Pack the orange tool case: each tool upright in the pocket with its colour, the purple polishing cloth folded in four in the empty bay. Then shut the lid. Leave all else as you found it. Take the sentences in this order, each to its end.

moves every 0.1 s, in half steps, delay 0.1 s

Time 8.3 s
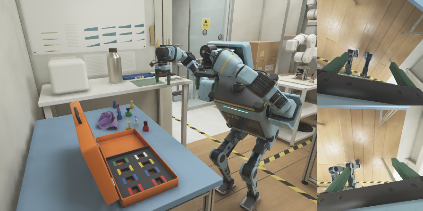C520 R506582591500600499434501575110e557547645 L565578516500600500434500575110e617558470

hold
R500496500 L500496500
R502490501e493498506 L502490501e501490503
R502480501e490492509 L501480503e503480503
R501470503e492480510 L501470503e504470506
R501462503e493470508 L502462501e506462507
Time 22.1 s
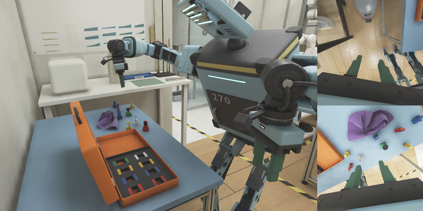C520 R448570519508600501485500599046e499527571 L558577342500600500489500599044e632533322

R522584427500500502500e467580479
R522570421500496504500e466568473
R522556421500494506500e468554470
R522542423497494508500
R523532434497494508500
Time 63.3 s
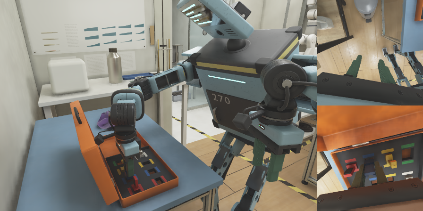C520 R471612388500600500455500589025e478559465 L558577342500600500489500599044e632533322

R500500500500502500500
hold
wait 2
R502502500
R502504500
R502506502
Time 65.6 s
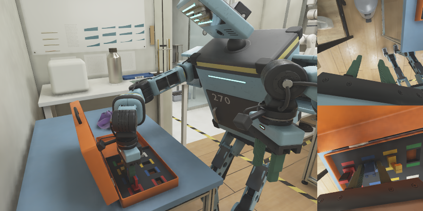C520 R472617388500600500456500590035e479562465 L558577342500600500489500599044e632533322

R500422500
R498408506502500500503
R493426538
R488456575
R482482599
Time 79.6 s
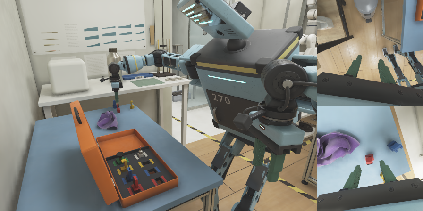C520 R428602560500600500481500598050e503536576 L558577342500600500489500599044e632533322

R504558496
R502558498
R500550500
R500534500
R500516500
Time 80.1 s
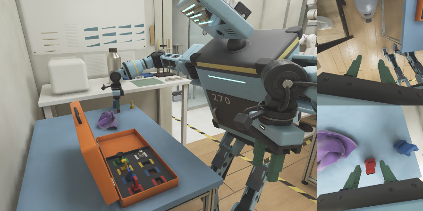C520 R428616560500600501483499599050e501538574 L558577342500600500489500599044e632533322

hold
hold
R500500500498500500471
hold
hold
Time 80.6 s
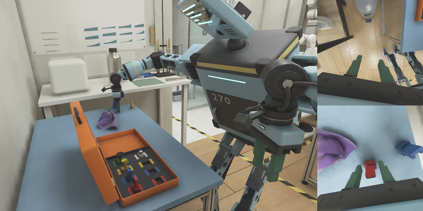C520 R428618560500600500483500599037e500539574 L558577342500600500489500599044e632533322

hold
R500496500
R500474500
R500448498
R502422496500498500500
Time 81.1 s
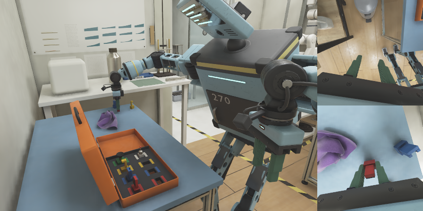C520 R428615560500600500483500599029e501538575 L558577342500600500489500599044e632533322

R505410488502496500500e517492511
R515422457500494500500
R528446428500494498500
R537476409500496498500
R538492401500496500500
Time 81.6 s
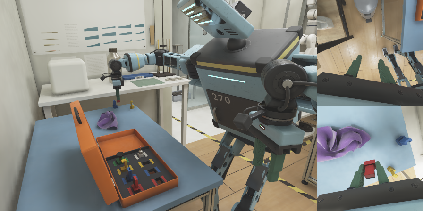C520 R433596549500600500479500598029e505535577 L558577342500600500489500599044e632533322

R540500399500496500500
R540500397498496498500
R540500399498494498500
R540500399
R540500397500496500500
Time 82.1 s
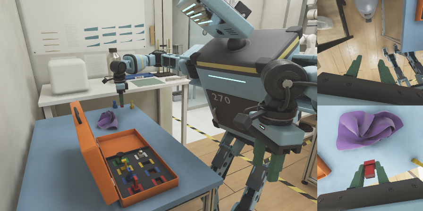C520 R444595521500600500475500597029e501537574 L558577342500600500489500599044e632533322

R540500399500496500500
R540500399498494500500
R540500399
R540500399500496500500
R538500399500496500500e447530438
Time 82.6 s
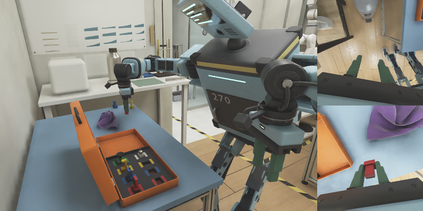C520 R455596494500600500472500596029e489544565 L558577342500600500489500599044e632533322

R538500399498494500500e447524428
R538498399
R542500399500496500500
R542500399500494500500
R540500399
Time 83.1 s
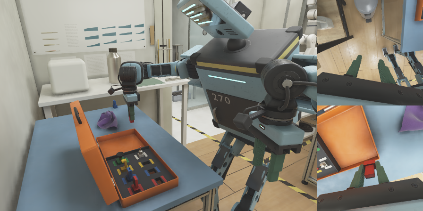C520 R465595466500600500467500594029e475552544 L558577342500600500489500599044e632533322

R538500399498496500500e469518399
R540500399498496500500e476512396
R540500399498496500500e482508394
R540500399500496500500e488504393
R540498399500494500500e492486395
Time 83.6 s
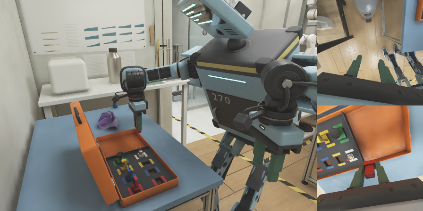C520 R476595438500600500464500593029e467556516 L558577342500600500489500599044e632533322

R540498399498494500500e500482396
R540500399498496500500e508488398
R540500399498496500500e518496395
R540500399500496500500
R540500399500496500500
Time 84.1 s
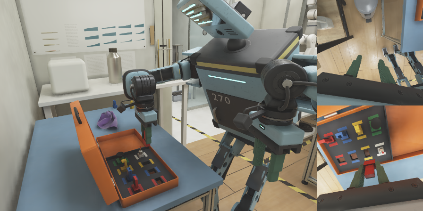C520 R487595411500600500459500591029e468554487 L558577342500600500489500599044e632533322

R540502399498496500500
R537512403498494502500
R533528412
R520554445498498500500e530516454
R507572481
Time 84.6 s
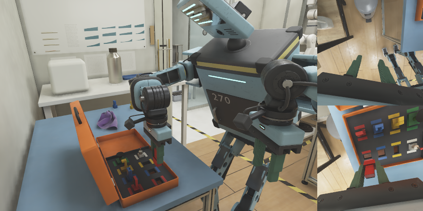C520 R497599385500600501456499590029e479554461 L558577342500600500489500599044e632533322

R498566498
R498548502
R500526502
R502510500
R500500500
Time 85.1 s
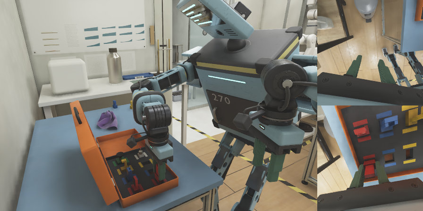C520 R497612385500600500456500590029e481561460 L558577342500600500489500599044e632533322

hold
hold
R500502502500496500500
R500504502500494500500
R500506502500496500500
R500506502
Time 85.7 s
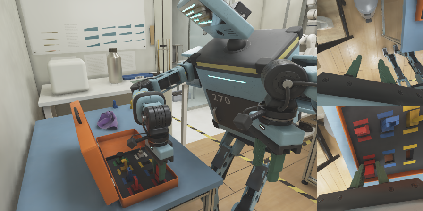C520 R497613385500600500454500589029e481561461 L558577342500600500489500599044e632533322

R500508500
R500510500
R502510500
R502510500
R500510500
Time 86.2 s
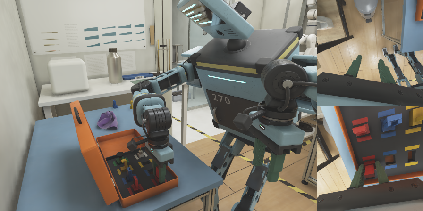C520 R497615385500600500454500589029e481562461 L558577342500600500489500599044e632533322

R500508500
R500504500
hold
hold
R500500500500500500510
hold
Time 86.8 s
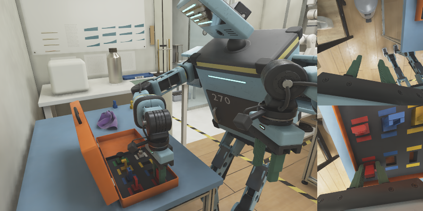C520 R497617385500600500453500589029e481563461 L558577342500600500489500599044e632533322

hold
hold
R500496500
R500476500
R500452500
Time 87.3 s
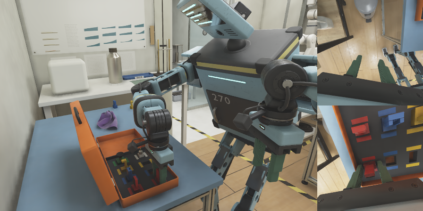C520 R497616385500600500453500589039e481563461 L558577342500600500489500599044e632533322

R500426500500498500500
R498412506500496500500e490452497
R491424533502494500500e476458524
R483450565502492500500e464476553
R477478589500490500500
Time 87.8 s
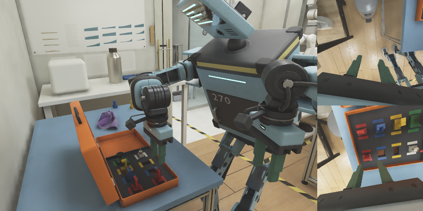C520 R496597390500600500450500587039e478554462 L558577342500600500489500599044e632533322

R475494598500490500500
R474506604502492498500
R474506604502492498500
R474506602500492500500
R476506603500492500500e484498605
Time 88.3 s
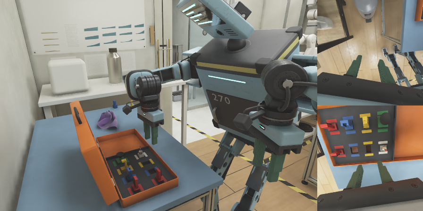C520 R489596416500600500443500582039e468555487 L558577342500600500489500599044e632533322

R476506604502492500500
R474504604502492498500
R474506602502492498500
R474504602502492500500
R476504603502492500500
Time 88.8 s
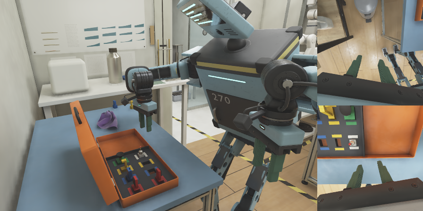C520 R482597444500600500437500578039e467554516 L558577342500600500489500599044e632533322

R476504601500492500500
R474504602500492500500
R474504602502492500500
R474504600502492500500
R474504600502490498500
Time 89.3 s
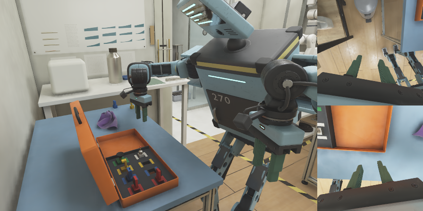C520 R476598472499600500431500573039e476550546 L558577342500600500489500599044e632533322

R474504602500490498500
R474504602500492500500
R476504601502492502500
R476504601502492500500
R474504602500492500500e574466552
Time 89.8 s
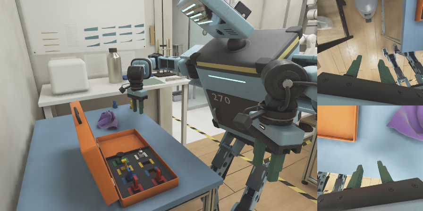C520 R469599500500600500425500566039e495541570 L558577342500600500489500599044e632533322

R474502602500492500500e573474546
R474502602500492500500e566478535
R474504602500492500500e558476526
R476506602502492500500e554478522
R474504602502492500500e547484518
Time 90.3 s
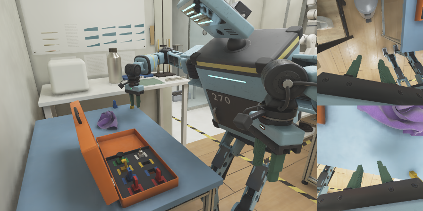C520 R462600527500600500421500561039e514533581 L558577342500600500489500599044e632533322

R474504602500492500500e539488513
R474502600500492500500e533490511
R474504600502492500500e525494508
R474504600502492500500e518496505
R475504598502492500500e510498503
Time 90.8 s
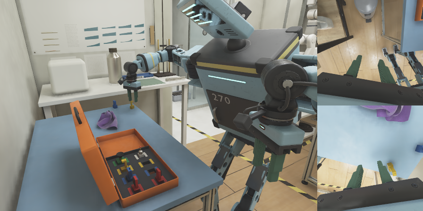C520 R455601555500600500416500555039e524530585 L558577342500600500489500599044e632533322

R477502593500492500500e508502503
R482502575500492500500
R488502553
R494502528
hold
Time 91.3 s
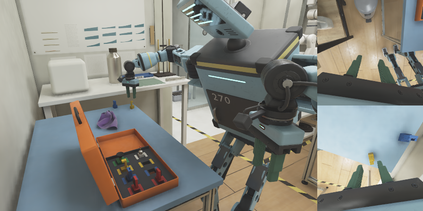C520 R450602575500600500413500550039e525530585 L558577342500600500489500599044e632533322

hold
hold
R498524498
R496548498502502500500
R496562498
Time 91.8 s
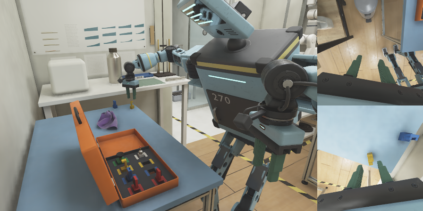C520 R450606575500600500413500550039e524530585 L558577342500600500489500599044e632533322

R498562500500502502500
R500550500
R500534500
R500518500
hold
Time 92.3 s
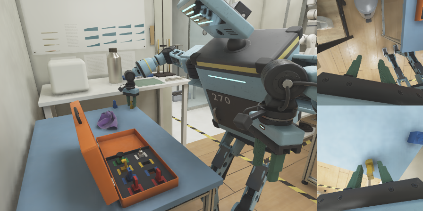C520 R449619575499600501414499551039e520532584 L558577342500600500489500599044e632533322

hold
R500498500500500500470
hold
R500500500
hold
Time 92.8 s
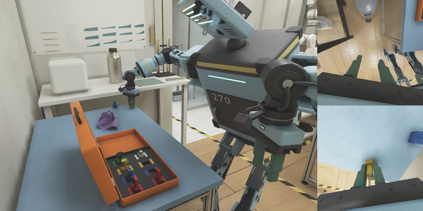C520 R449619575499600501414499551018e520532584 L558577342500600500489500599044e632533322

R500496500
R500478500
R500452498500502500500e516496505
R502426496500506500500e523496508
R503412490500508500500
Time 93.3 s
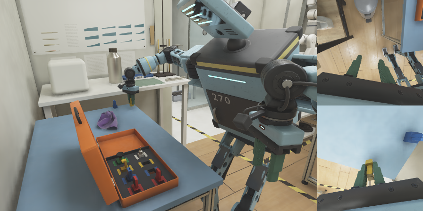C520 R449612575499600501415499552017e522532585 L558577342500600500489500599044e632533322

R509422463500510498500
R513444431500512498500
R517470409500512500500
R521490401500510500500
R522500397498508500500
